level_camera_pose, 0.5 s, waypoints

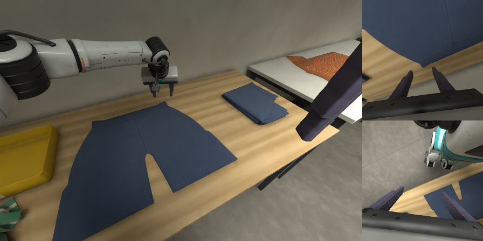R 245 147 123, 0 100 0, -100 0 10, 128. L -86 376 558, -5 88 47, -99 -1 -10, 65. Base. Head 6 45. Camera 1314, 0 70 71, 100 0 0
R561537281500600500400500510128 L479594389495588547401499490065 B500500500 E500500

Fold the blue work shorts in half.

L476608399492583555401500486062
